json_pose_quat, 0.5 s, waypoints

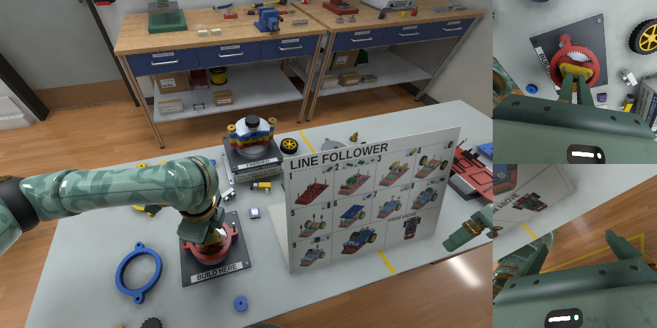R 298 -496 115, -11 0 -99, 1 -100 0, 110. L 336 90 88, 1 0 -100, 97 -23 1, 10. Base. Head 0 50. Camera 144 0 567, 64 0 -77, 0 -100 0
{"right": {"position": [0.298, -0.496, 0.115], "rotation": [0.001, 0.998, 0.004, -0.056], "gripper": 0.110}, "left": {"position": [0.336, 0.090, 0.088], "rotation": [0.002, 0.783, 0.622, 0.002], "gripper": 0.010}, "base": [0.000, 0.000, 0.000], "head": [0.002, 0.872]}

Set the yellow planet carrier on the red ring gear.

{"left": {"position": [0.336, 0.091, 0.075], "gripper": 0.000}, "head": [-0.001, 0.875]}
